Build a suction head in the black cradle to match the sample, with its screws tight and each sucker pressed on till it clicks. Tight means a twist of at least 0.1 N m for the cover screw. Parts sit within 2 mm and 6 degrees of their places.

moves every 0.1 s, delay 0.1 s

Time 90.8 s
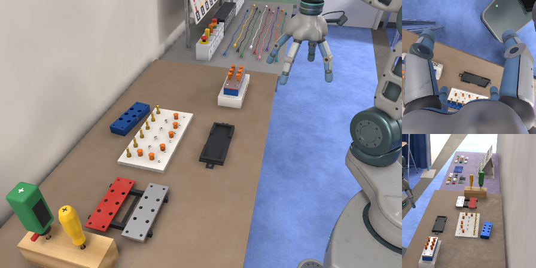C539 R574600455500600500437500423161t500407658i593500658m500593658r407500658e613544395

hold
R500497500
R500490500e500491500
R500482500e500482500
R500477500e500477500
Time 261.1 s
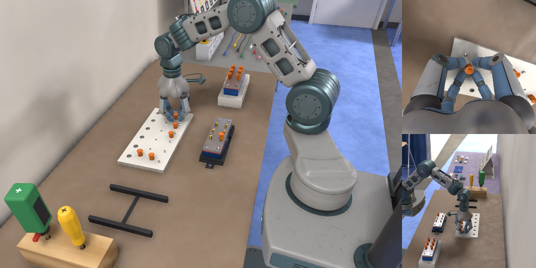C539 R479653470500600500432501427025t500478657i522500657m500522657r478500658e533553438

hold
Rt500505500i496500500m500496500r505500500
hold
Rt500505500i496500500r506500500
Rt500505500i495500500m500496500r506500500
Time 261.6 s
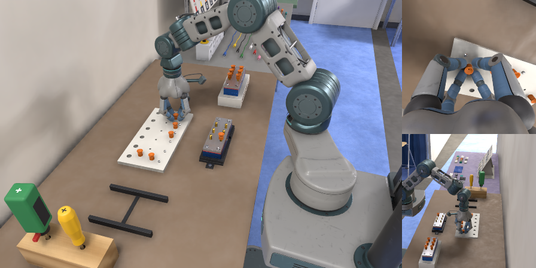C539 R479653470500600500432501427018t500482657i519500657m500519657r482500658e533553438

Rt500505500m500496500r506500500
Rt500505500i495500500m500496500r503500500
R500501500t500503497i495500497m500495497r506500496
Rt500509494i486500492m500486492r515500491
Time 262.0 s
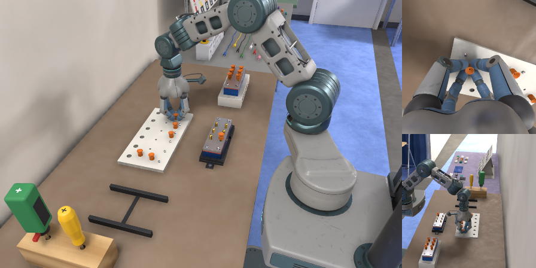C539 R479653470500600500432500427013t500485659i517500658m500517658r485500659e533553438

Rt500514491i478500486m500478486r524500485
Rt500515491i477500486m500478486r524500485
R500498500t500514492i478500487m500479487r523500486
R500491500
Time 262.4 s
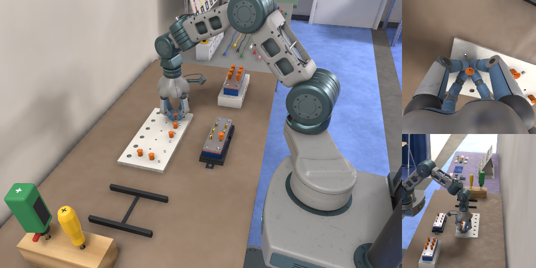C539 R479653470500600500432501427010t500487656i515500656m500515656r487500657e533553438

R501483499e509495496
R509477493500503500500e516491493
R519474485500505500500
R529478476500507500500
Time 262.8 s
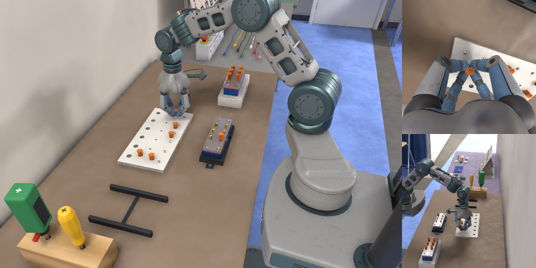C539 R482646468500600501430501429010t500487656i515500656m500515656r487500657e540549434

R535484470500508500500
R538489468499508500500
R539490468499508500500
R539491468499508500500
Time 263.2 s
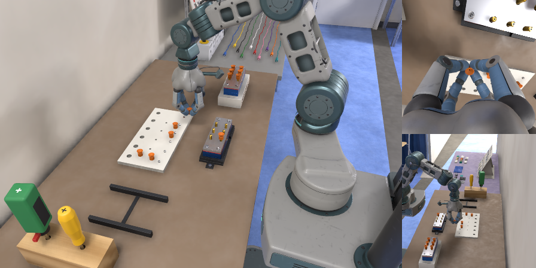C539 R494640458500600501423500436010t500487656i515500656m500515656r487500657e552542428

R539492468499508499500
R537495468499507499500
R534498471499507499500
R528503477499506499500
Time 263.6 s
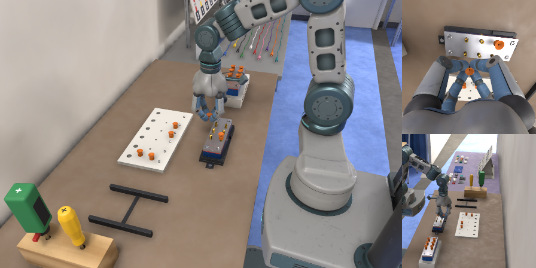C539 R512636443499600501416500446010t500487656i515500656m500515656r487500657e572535418

R520508483499505499500
R511511491
R504510497500501500500
R501508499
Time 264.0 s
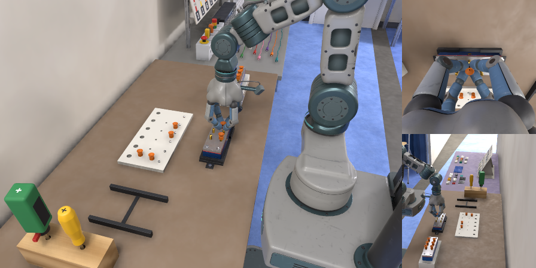C539 R519639437500600500413500451010t500487656i515500656m500515656r487500657e576534416

R500507500
hold
hold
hold
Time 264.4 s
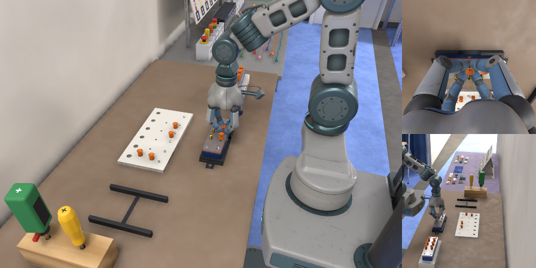C539 R520642437500600500413500451010t500487656i515500656m500515656r487500657e575535416

R500502500
R500505500
R500505500
R500504500
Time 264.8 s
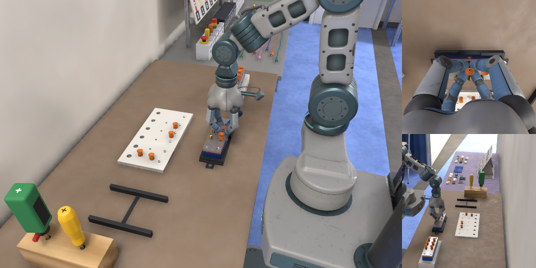C539 R520643437500600500413500451010t500487656i515500656m500515656r487500657e574535417

hold
hold
R500501499
R500498499
R500498500
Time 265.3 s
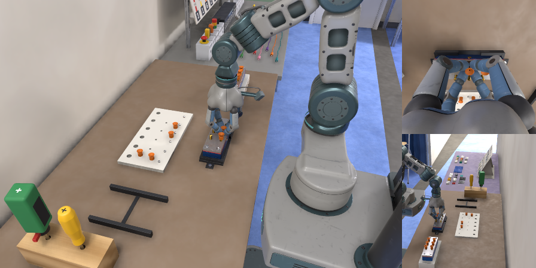C539 R520643437500600500413500451010t500487656i515500656m500515656r487500657e574535416

hold
Rt500513494
hold
hold
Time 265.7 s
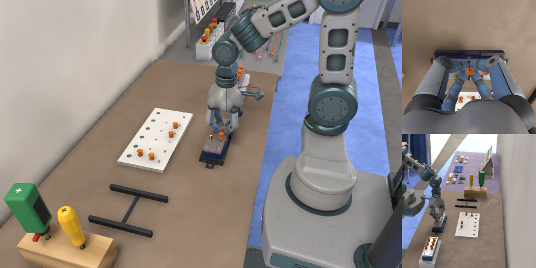C539 R520643437500600500413500451010t500486656i515500656m500515656r487500657e574535416

Rt500507496i489500494m500489494r512500493
Rt500500499i499500500m500500499r501500500
Rt500498500i502500500m500502500r498500500
Rt500496500i504500500m500504500r496500500
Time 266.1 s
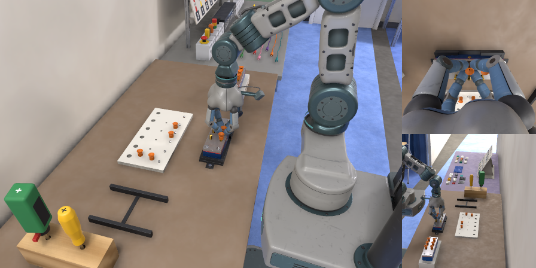C539 R520642437500600500413500451014t500485657i517500657m500517656r485500658e574535416

Rt500496500i504500500m500504500r496500500
hold
Rt500497500m500501500r496500500
Rt500497500i501500500m500501501
R499493500i501500500r497500500
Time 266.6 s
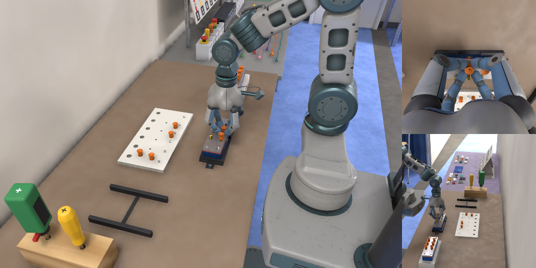C539 R520642437500600500413500451022t500480657i521500657m500521656r480500657e574535416

R498480499t500498501i501500500
R488474496500501500500
R472479490500502500500
R458487486499502500500i501500500
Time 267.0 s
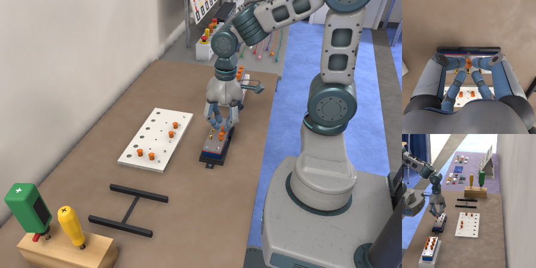C539 R518636436499600501413500451025t500478657i521500657m500522657r478500658e577534415

R452495484499502499500m500501500
R451499483500502500500
R451501483500503500500
R451501483e459510501
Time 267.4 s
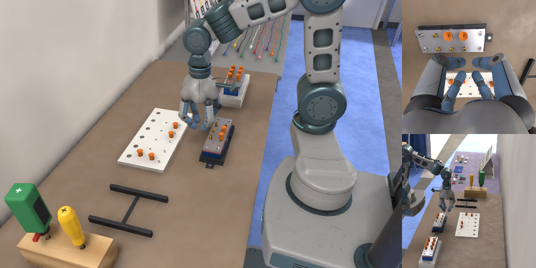C539 R496632429500600500411500455026t500478658i522500657m500522657r478500658e558536417

R451501484500502501500
R453504484501502501500
R453509484501502501500
R458517486500502501500
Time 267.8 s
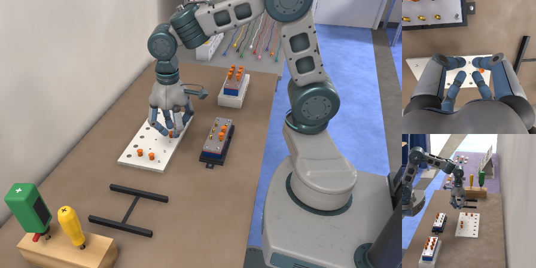C539 R479633423500600500410500457026t500478658i522500657m500522657r478500658e544540416

R469525490500502501500
R481528494500502501500
R492525497
R498517499
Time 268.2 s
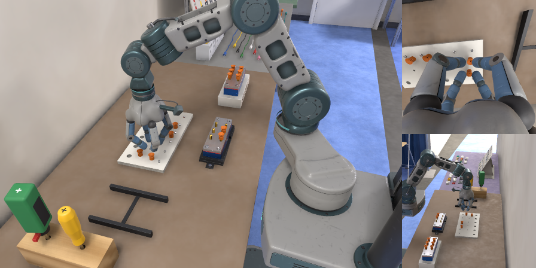C539 R464644418501600500408501460026t500478658i522500657m500522657r478500658e527546415

hold
hold
hold
hold
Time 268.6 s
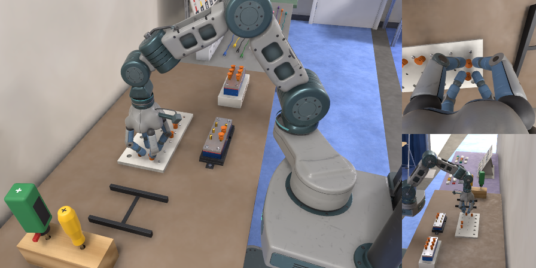C539 R464647417500600500408500460026t500478658i522500657m500522657r478500658e527546415

R500509500
R500516500
R500517500
R500512500
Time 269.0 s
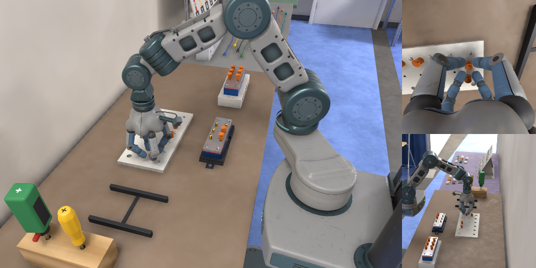C539 R464651418500600500408500460026t500478658i522500657m500522657r478500658e525548415

R500506500
hold
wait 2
Rt500505500i496500500m500495500r505500500
hold
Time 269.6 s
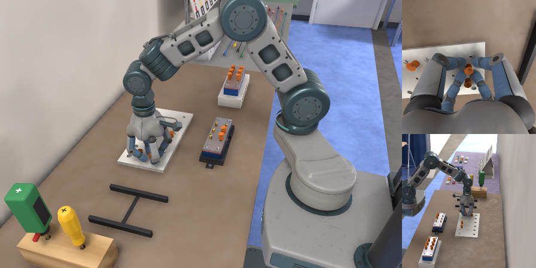C539 R464653418500600500408500460026t500478658i522500657m500522657r478500658e524548415

Rt500506500i496500500r505500500
Rt500506500i496500500m500495500r505500500
Rt500505500i496500500m500495500r505500500
Rt500501500i496500500m500499500r505500500
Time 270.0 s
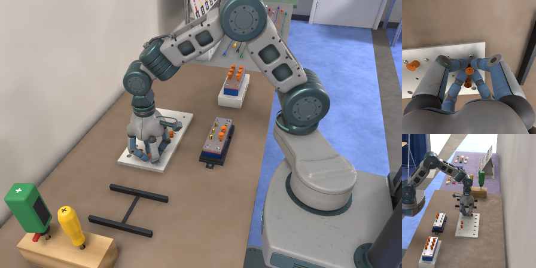C539 R464653418500600500408500460014t500485658i518500657m500518658r484500658e524548415

R500501500t500504498i496500498m500495498r505500498
Rt500510494i488500493m500486492r513500492
Rt500516491i479500488m500477487r521500487
Rt500517490i477500486m500475485r524500485
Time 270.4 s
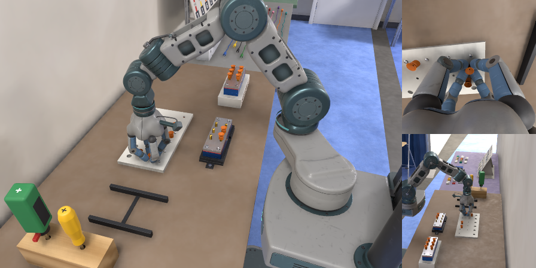C539 R464653418500600500408500460012t500486658i516500657m500517658r485500658e524548415

R500499500
R500492500t500515492
R502482501
R510474505
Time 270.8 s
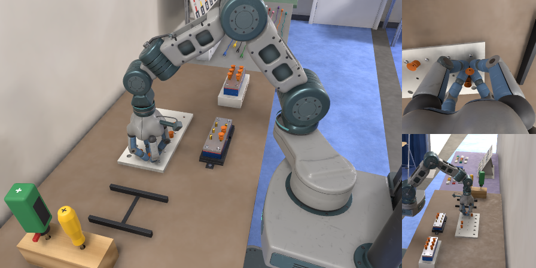C539 R464652418500600500408500460010t500487657i515500656m500516657r486500657e525548415

R520472510500499500500
R532477515500498500500
R542484519500498499500
R546490521500498499500
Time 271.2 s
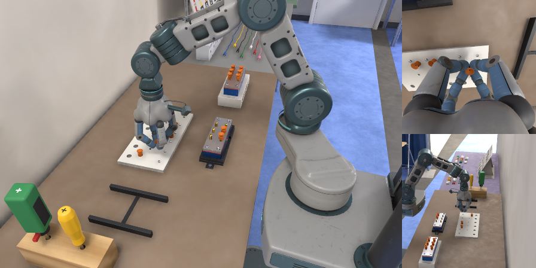C539 R474641422499600500409499459010t500487657i515500656m500516657r486500657e540541417

R547493521500497500500
R546494522
R547494522499498499500
R547494522499498499500
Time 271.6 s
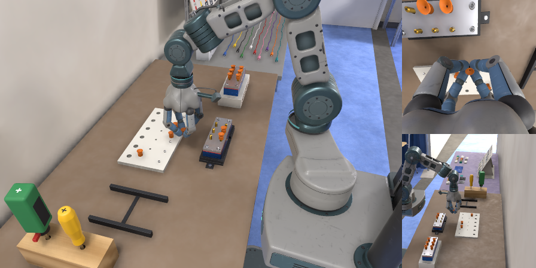C539 R494638432499600500410499456010t500487657i515500656m500516657r486500657e558537418

R546495522500498499500
R545497521500498499500
R542500519500498499500
R534505515500498499500
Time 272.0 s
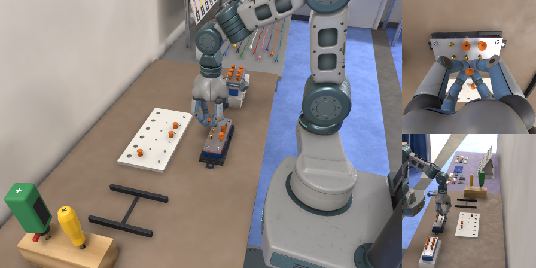C539 R513636441499600500412499453010t500487657i515500656m500516657r486500657e573535417

R524509511
R512510506
R505510503
R501509501
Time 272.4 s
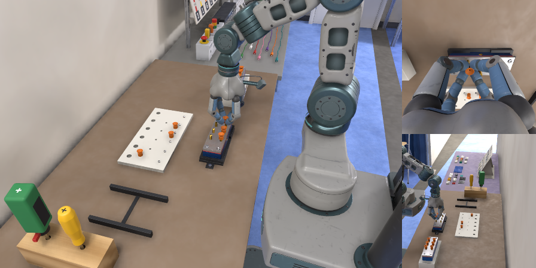C539 R522639445500600500413500451010t500487657i515500656m500516657r486500657e575535418

R500507500
R500504500
hold
hold
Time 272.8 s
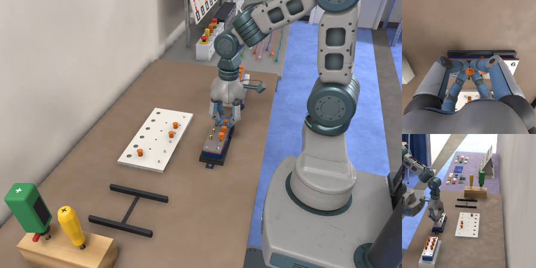C539 R522642445500600500413500452010t500487657i515500656m500516657r486500657e574535418

hold
R499502500
R499504500
R500505500
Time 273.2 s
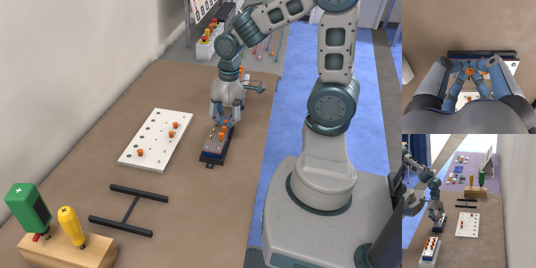C539 R522643445500600500412500452010t500487657i515500656m500516657r486500657e574535418

R500504499
R500504499
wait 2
R500501499
R500498499
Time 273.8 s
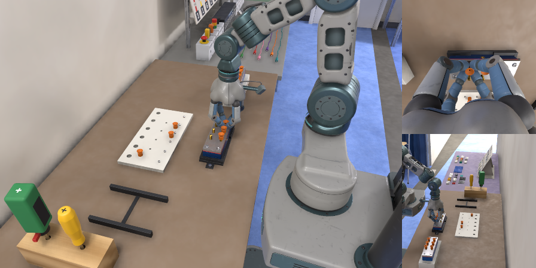C539 R522643445500600500412500452010t500487657i515500656m500516657r486500657e574535418

hold
hold
R500499500t500511495i484501491m500481489r517501490
Rt500504498i494500497m500493497r506500497
Rt500499500i501500500m500501500r499500500
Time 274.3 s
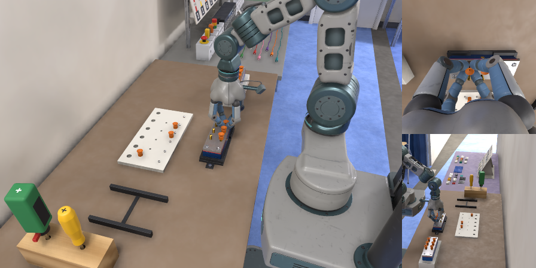C539 R522643445500600500412500452010t500487657i515500656m500516657r486500657e574535418

Rt500497500i503500500m500503500r497500500
Rt500495500i505500500m500505500r495500500
Rt500493500i507500500m500506500r493500500
Rt500494500i505500500m500504500r495500500
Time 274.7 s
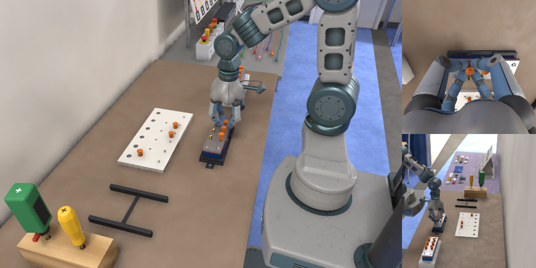C539 R522642445500600500412500452017t500483657i518500657m500519657r483500657e574535418

Ri502500501m500501500
R500498500t500499500
R499487499
R495475498
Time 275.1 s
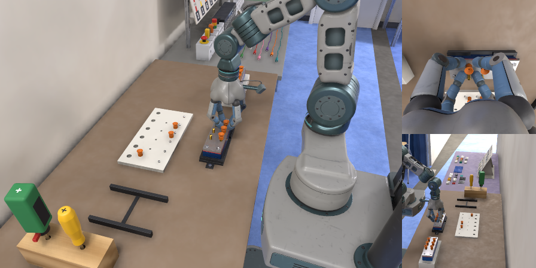C539 R522642445500600500412500452026t500478657i523500657m500522657r478500657e574535418

R480475493
R463483488
R453493484e470506506
R451499483
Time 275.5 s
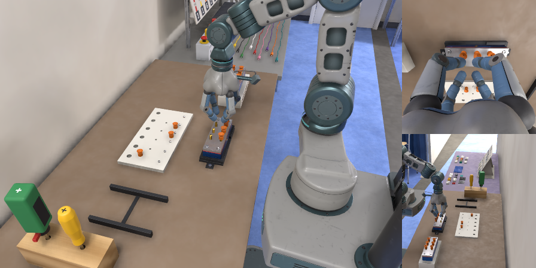C539 R511633441500600500413500452025t500478657i523500658m500522657r478500657e569535418

R452501483
R450502484
R450503484
R451502484
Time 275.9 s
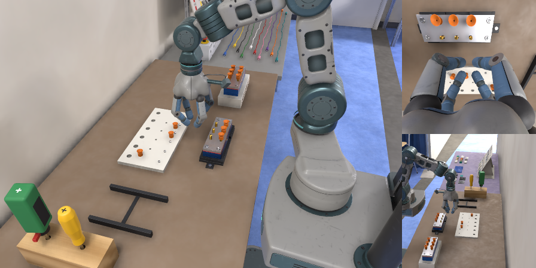C539 R493633435501600500412500452025t500478657i522500658m500522657r478500657e556538419

R451502483
R451503483
R452506484
R454510485
